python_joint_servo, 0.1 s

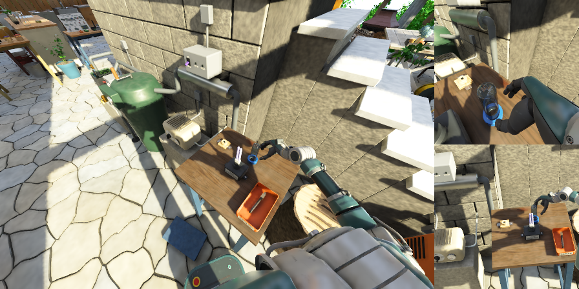R joints -13 47 13 96 59 -41 35, 502 -410 79, 31 48 -82, 85 -53 1, 56, tips 15 11 124, 23 82 126, 6 82 125, -10 40 66, -22 39 59. Torso joints 770. Base. Camera 125 -31 689, 63 -21 -75, -32 -95 0
arm.servo_j([-0.229, 0.825, 0.219, 1.673, 1.024, -0.720, 0.616])
arm.gripper.move(0.056)
arm.move_thumb(0.015, 0.011, 0.124)
arm.move_index(0.023, 0.082, 0.126)
arm.move_middle(0.006, 0.082, 0.125)
arm.move_ring(-0.010, 0.040, 0.066)
arm.move_little(-0.022, 0.039, 0.059)
torso.move(0.770)
base.move(0.000, 0.000, 0.000)

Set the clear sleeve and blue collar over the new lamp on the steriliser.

arm.servo_j([-0.185, 0.782, 0.166, 1.665, 0.952, -0.715, 0.647])
arm.move_index(0.023, 0.083, 0.126)
arm.move_little(-0.021, 0.039, 0.059)
